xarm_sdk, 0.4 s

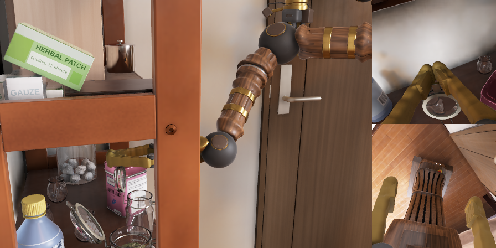R 428 45 333, 0 0 -100, 0 -100 0, 100. L 527 645 163, 76 64 -8, 64 -77 1, 0. Camera -39 1127 429, 60 -76 -26, -78 -62 0
right.set_servo_cartesian([428.3, 45.5, 332.5, 179.9, 0.1, 0.1])
right.set_gripper_position(850)
left.set_servo_cartesian([527.2, 644.7, 162.9, 172.2, -85.6, 47.8])
left.set_gripper_position(0)

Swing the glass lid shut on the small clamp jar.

right.set_servo_cartesian([428.2, 45.4, 332.6, 179.9, 0.0, 0.1])
left.set_servo_cartesian([521.5, 641.0, 163.2, 172.3, -85.7, 47.7])
left.set_gripper_position(1)
